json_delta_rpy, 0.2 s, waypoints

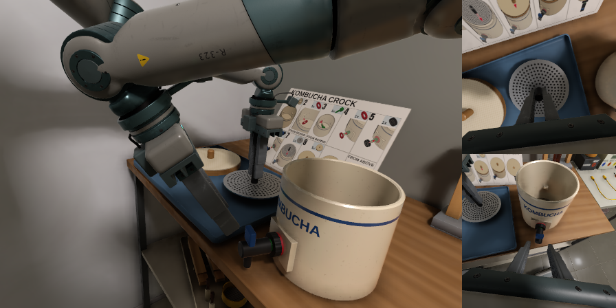R 408 92 127, 50 -23 -83, -42 -91 0, 45. L 681 273 62, 0 0 -100, -26 -97 0, 18. Base. Camera 174 -165 355, 64 68 -35, 74 -67 6

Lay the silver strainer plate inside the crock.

{"right": {"position": {"x": -0.4, "y": 0.1, "z": 0.2}}, "left": {"position": {"x": -3.5, "y": -4.5, "z": 60.5}, "rotation": {"roll": 0.0, "pitch": 0.1, "yaw": 0.1}, "grip": 0.00}}
